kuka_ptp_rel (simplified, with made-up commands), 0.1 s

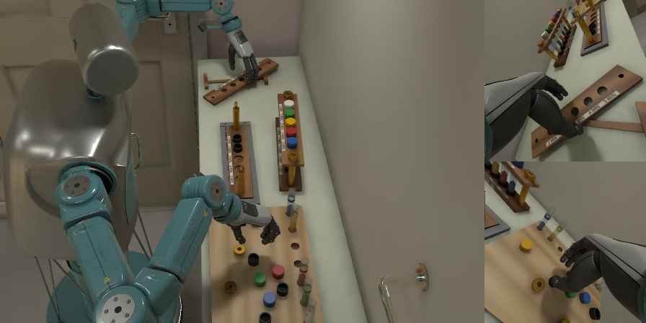R joints 108 74 -82 139 68 -79 63, 455 -257 86, 0 1 -100, 100 8 0, 35, tips 15 22 124, 22 72 125, 5 72 125. L joints 109 86 -93 97 117 -66 -47, 483 423 48, 0 0 -100, -61 80 0, 68, tips 15 -5 124, 21 -88 126, 5 -88 125. Torso joints 191. Base. Camera 367 -965 1066, 6 70 -72, 100 -8 0

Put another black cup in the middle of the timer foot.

R: PTP_REL {A1 -1.34, A2 1.25, A3 -0.65, A4 0.13, A5 -1.42, A6 1.56, A7 -0.56}
R: GRIP(34.8)
L: PTP_REL {A1 0.01, A2 0.01, A3 0.01, A4 0.05, A5 -0.03, A6 0.00, A7 0.05}
L: GRIP(67.4)
